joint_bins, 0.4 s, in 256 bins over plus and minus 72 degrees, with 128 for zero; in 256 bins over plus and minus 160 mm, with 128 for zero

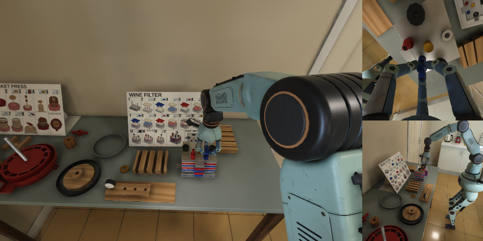R joints -13 29 90 -2 55 74, 522 116 1020, 0 0 -100, 49 -87 0, 15, tips 0 -16 146, 12 7 146, -15 8 146. Torso joints 304. Base. Head 1 40. Camera 55 212 1567, 77 2 -64, 3 -100 0

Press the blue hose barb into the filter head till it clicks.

128 129 128 128 126 128 0 128 128 128 128 128 128 128 128 128 128 128 128 128 128 128
